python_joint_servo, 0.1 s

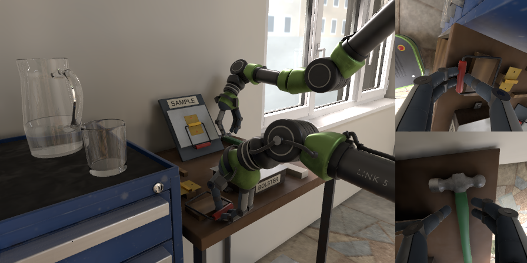R joints 21 37 58 40 -94 94, 668 -368 52, 0 0 -100, -36 -93 0, 36, tips 0 -27 145, 12 26 147, -12 26 146. L joints -19 -21 120 -13 -39 -165, 451 117 22, 33 -6 -94, 93 -16 34, 7, tips 0 12 143, 12 -12 145, -12 -13 146. Torso joints 638. Base. Camera 206 616 360, 50 -82 -28, -85 -52 -2
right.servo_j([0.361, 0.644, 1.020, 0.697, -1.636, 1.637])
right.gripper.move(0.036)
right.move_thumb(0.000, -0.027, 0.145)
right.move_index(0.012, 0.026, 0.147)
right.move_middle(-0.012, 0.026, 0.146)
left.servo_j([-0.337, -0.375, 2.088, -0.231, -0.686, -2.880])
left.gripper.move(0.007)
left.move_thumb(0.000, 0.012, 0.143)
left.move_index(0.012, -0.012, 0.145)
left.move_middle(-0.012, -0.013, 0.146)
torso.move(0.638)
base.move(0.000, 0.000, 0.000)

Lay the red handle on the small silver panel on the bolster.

right.gripper.move(0.037)
right.move_middle(-0.012, 0.027, 0.147)
left.servo_j([-0.340, -0.373, 2.127, -0.224, -0.726, -2.890])
left.gripper.move(0.000)
left.move_thumb(0.000, -0.012, 0.130)
left.move_index(0.012, 0.009, 0.135)
left.move_middle(-0.012, 0.009, 0.136)
